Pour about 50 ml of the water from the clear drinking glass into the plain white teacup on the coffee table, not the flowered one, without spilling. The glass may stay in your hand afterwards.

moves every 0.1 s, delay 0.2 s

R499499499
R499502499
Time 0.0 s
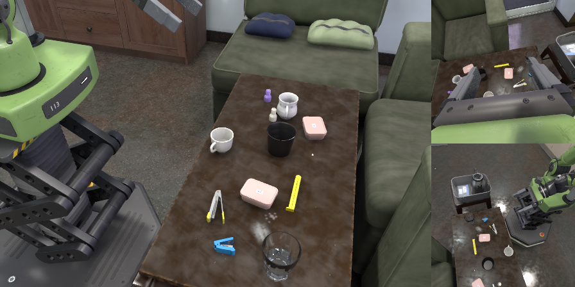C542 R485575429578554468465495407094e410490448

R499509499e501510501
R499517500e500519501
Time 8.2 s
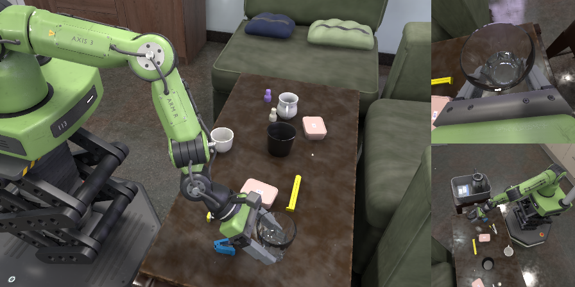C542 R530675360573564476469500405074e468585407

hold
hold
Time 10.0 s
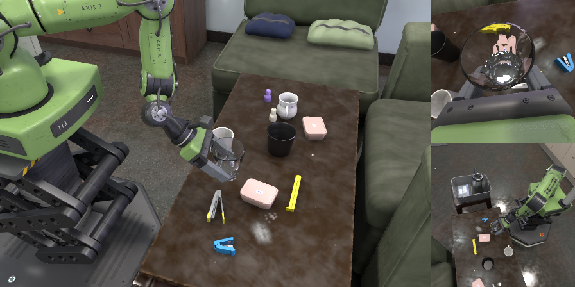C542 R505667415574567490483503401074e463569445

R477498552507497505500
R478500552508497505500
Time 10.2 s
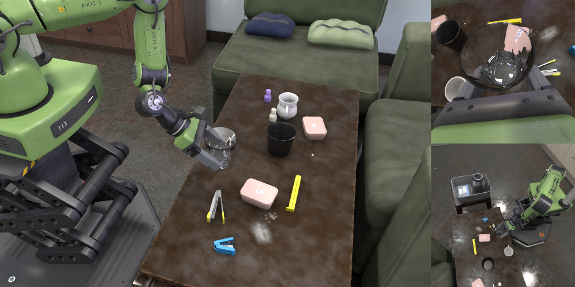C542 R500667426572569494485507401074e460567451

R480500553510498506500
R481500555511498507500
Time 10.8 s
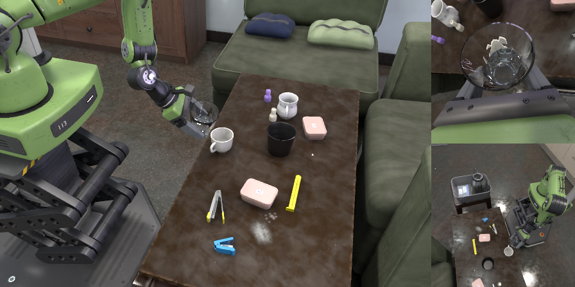C542 R487668459562578512488524404074e452560462

R506500524510499507500
R507499515508499505500
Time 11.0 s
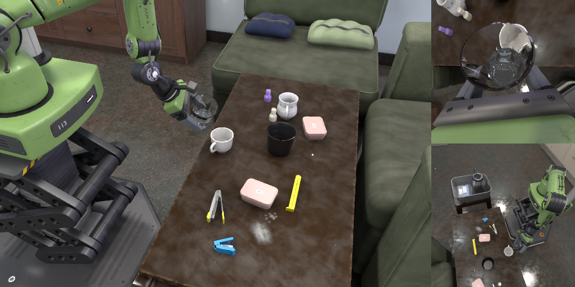C542 R486669469556580520488532406074e453558460

R506499509506499503500
R504498504504500502500
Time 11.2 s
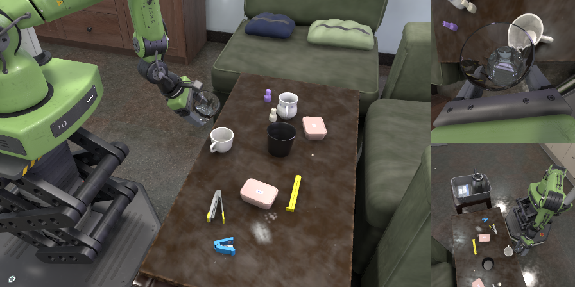C542 R487670475551582526486538409074e455557456

hold
R500498500
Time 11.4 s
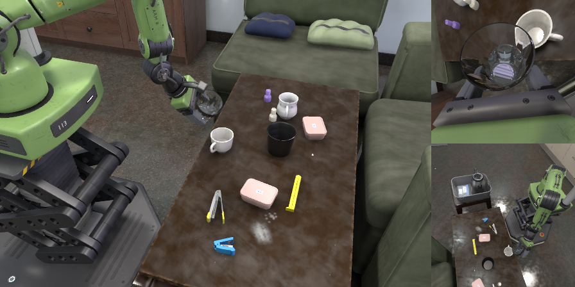C542 R489670477549582530486541410074e457557453

hold
hold
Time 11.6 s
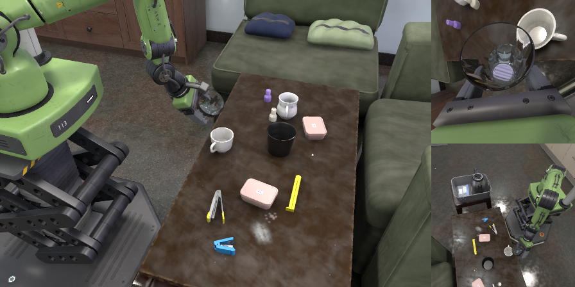C542 R489670477548582531485543411074e458557452

R501504499505500504500
R502509498510500508500
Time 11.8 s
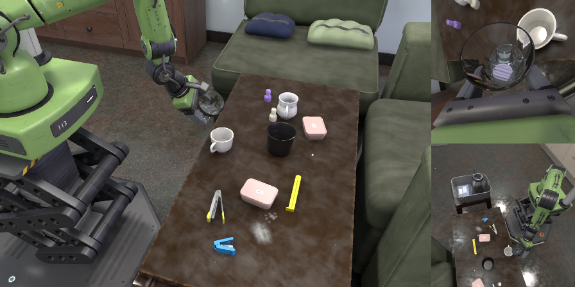C542 R489670477548582531485543411074e458557452

R504512495514500510500
R503510494516500511500
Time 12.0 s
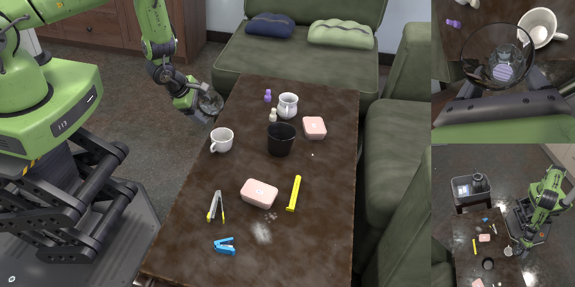C542 R489671478546582533484544412074e459558451

R503503495516500512500
R502495496517500512500
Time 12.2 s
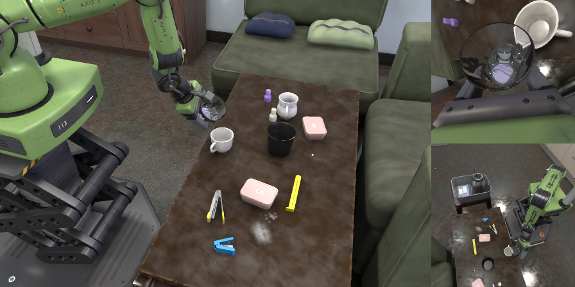C542 R490674477540582540480551416074e463562443

R501492498517500511500
R500493498516500511500
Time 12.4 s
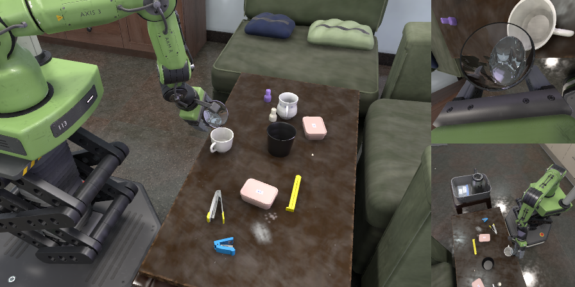C542 R491676476533580549476558422074e466566435

R500494499511500508500
R500495499507500505500
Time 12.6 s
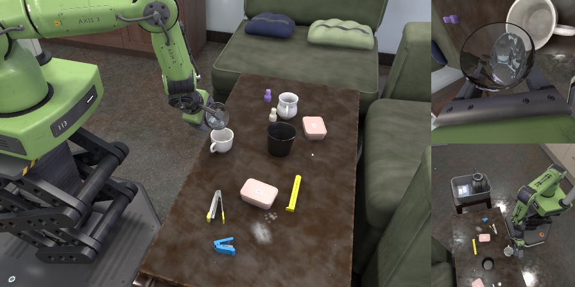C542 R491675476527577558470564429074e468568427

R499496500504500503500
R499497499503500502500
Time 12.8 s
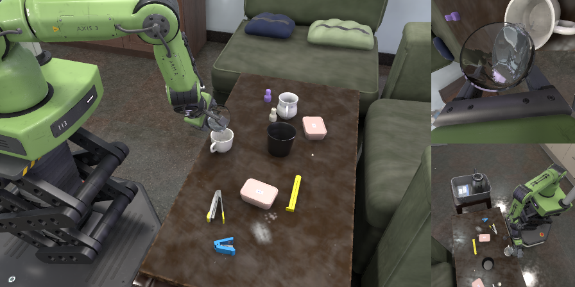C542 R492674475521573565466568435074e469571421

R500497499503500502500
R500497499504500502500
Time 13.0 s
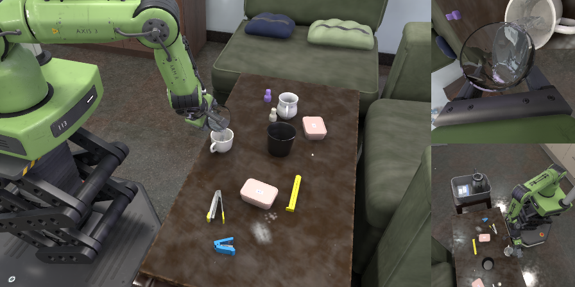C542 R492673475519571567464569437074e469572420

R500497499504500502500
R499497498504500502500
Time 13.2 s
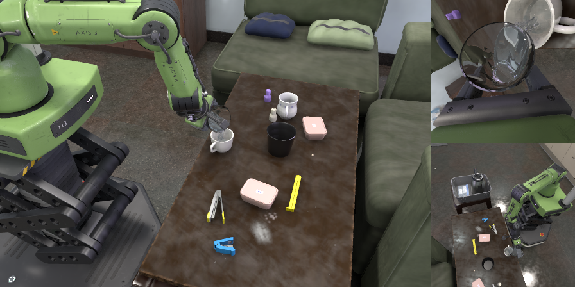C542 R492673475518570569463570438074e469573418

R499497499504500503500
R499498499503500503500
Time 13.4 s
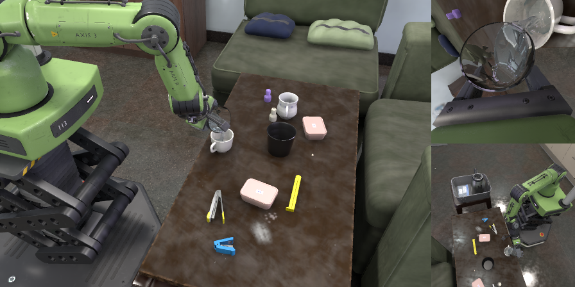C542 R492673475517569571462571440074e469574417

R500498499500500500500
R499499500496500496500
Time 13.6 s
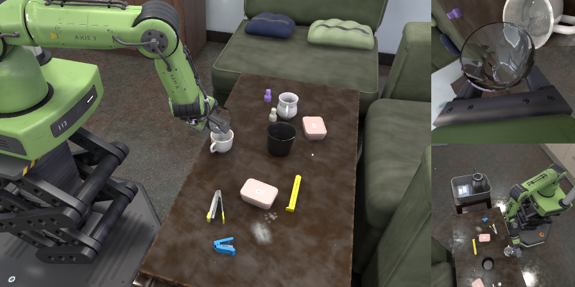C542 R492673475516567572460571442074e469575415

R498500501491500492500
R498502501487500490500
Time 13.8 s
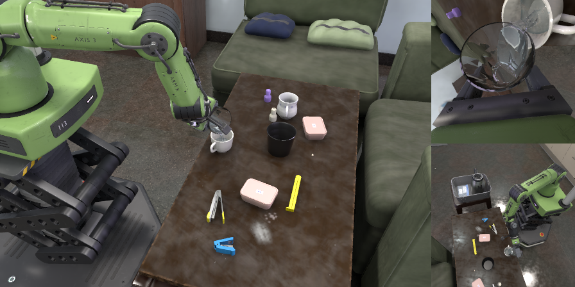C542 R492673475515567573460571443074e469576415

R499502501485500488500
R499503500484500488500
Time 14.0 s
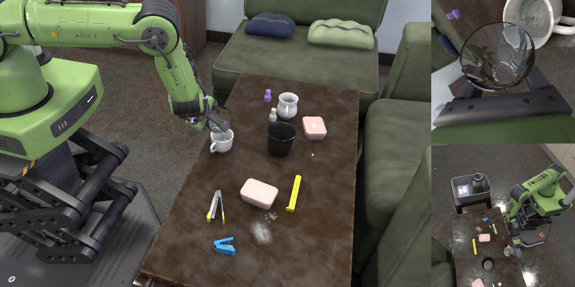C542 R492673475519570569463570439074e469573418

R498504501484500488500
R497504502484500488500
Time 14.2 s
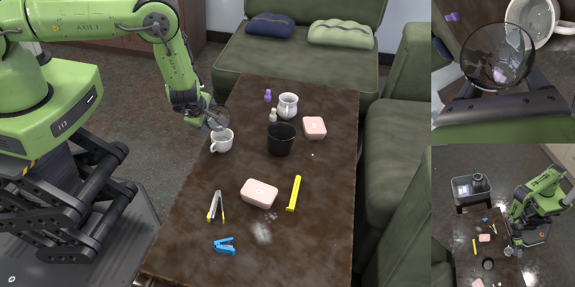C542 R492674475525575561469566432074e469569424

R497500501485499488500
R499495500486498489500
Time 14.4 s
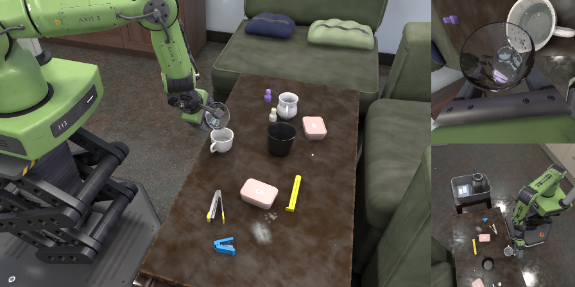C542 R491675476531579553474560424074e467566432

R499492498487497489500
R498492499487495489500
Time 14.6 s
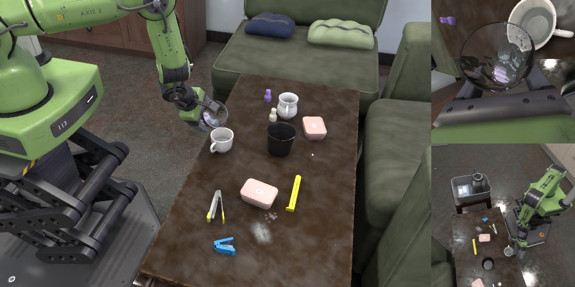C542 R491676476538581544480554418074e465565440

R497492500488494489500
R497492501488493490500
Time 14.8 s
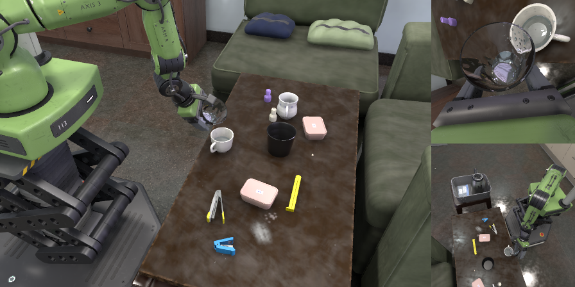C542 R491675476543582537486547413074e462562446

R497492501489493489500e487499522
R496492502489493489500e486501522
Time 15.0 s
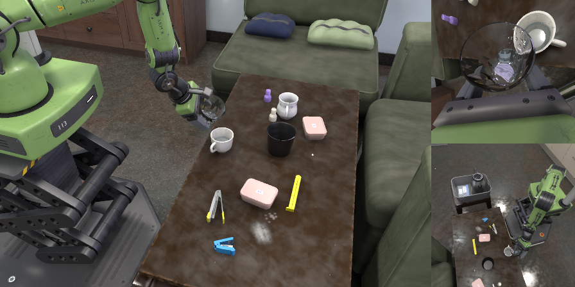C542 R490674476548582532493540409074e459561452

R495493503489493489500e482505527
R496492505490493489500
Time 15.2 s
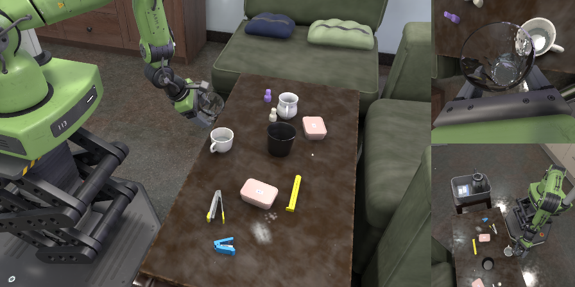C542 R490672476553580528501533406074e456560457

R496491506490493488500
R495492506490494488500
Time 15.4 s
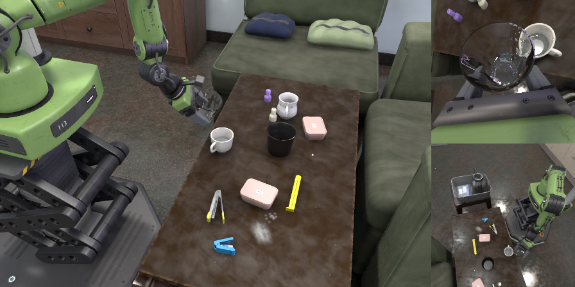C542 R489671477557578525508525404074e452561462

R495492507491495488500
R495492507493496489500
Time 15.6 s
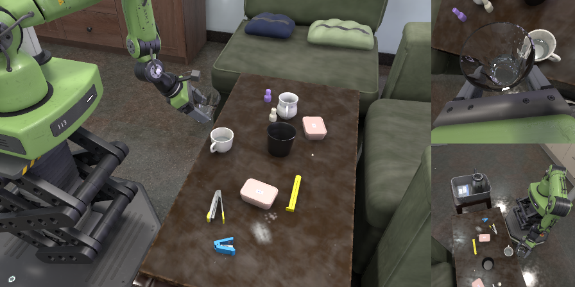C542 R488670478562575523515517403074e448562467

R496493507494498492500
R497494506495499493500
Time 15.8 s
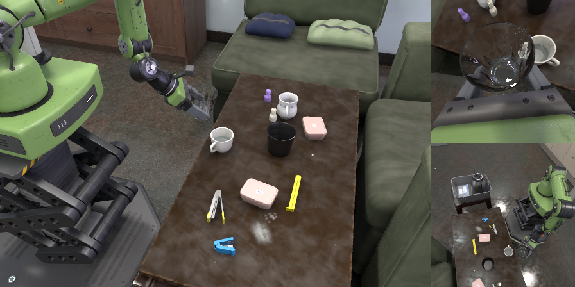C542 R488668480568571521520510402074e443564473

R497495504497500495500
R498497502499500497500
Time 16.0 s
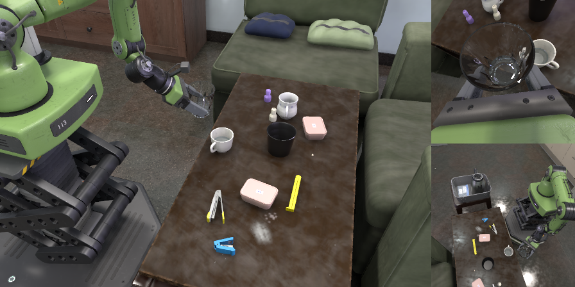C542 R487667481572567519522504403074e438567477

R499497501
R500498499500500499500
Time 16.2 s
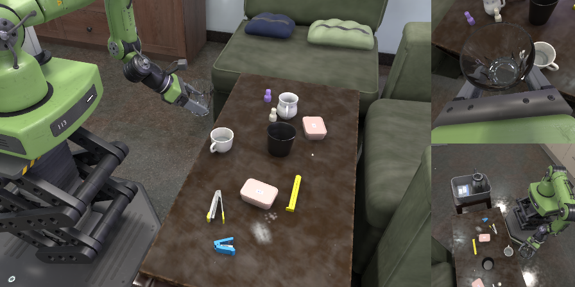C542 R486667482574565517522501403074e436568479

R499498499
hold
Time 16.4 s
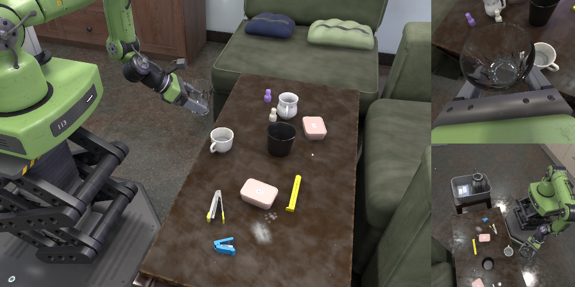C542 R486666483575564517522500403074e435569479

hold
hold
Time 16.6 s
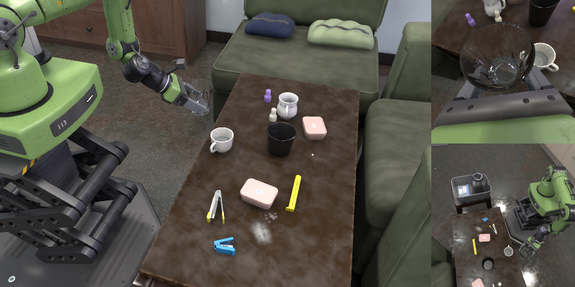C542 R486666483575564517522500403074e435569480

hold
hold
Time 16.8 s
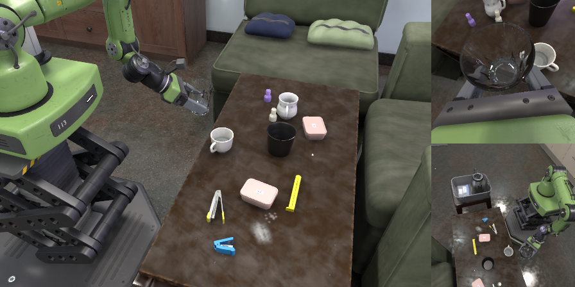C542 R486666483575564517522500403074e435569480

hold
hold
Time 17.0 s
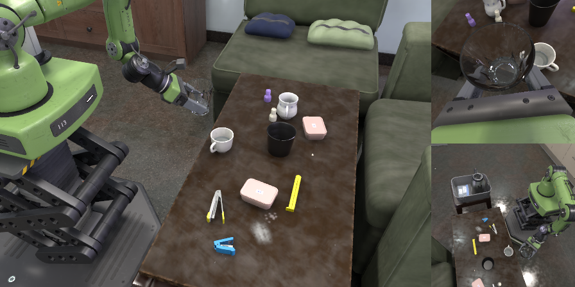C542 R486666483575564517522500403074e435569480

hold
hold
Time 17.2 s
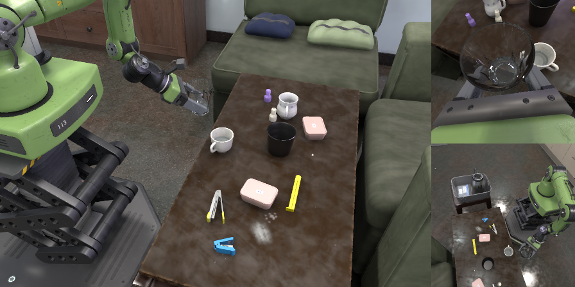C542 R486666483575564517522500403074e435569480

hold
hold
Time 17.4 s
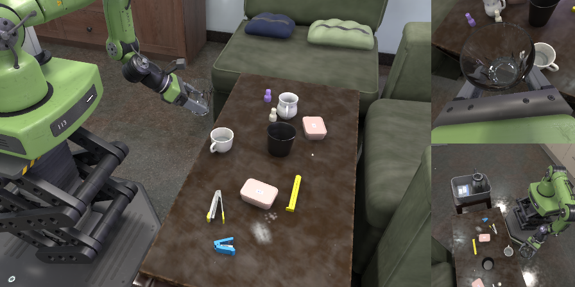C542 R486666483575564517522500403074e435569480

hold
hold
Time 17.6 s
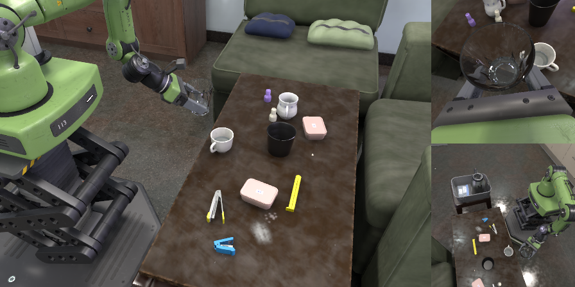C542 R486666483575564517522500403074e435569480

hold
hold
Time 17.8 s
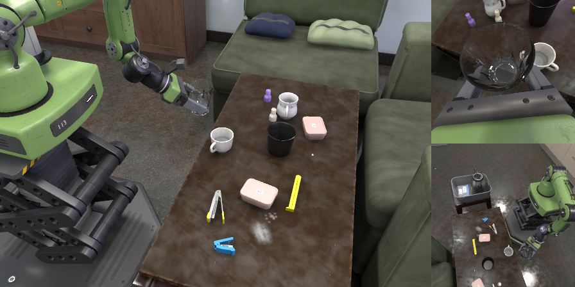C542 R486666483575564517522500403074e435569480

done
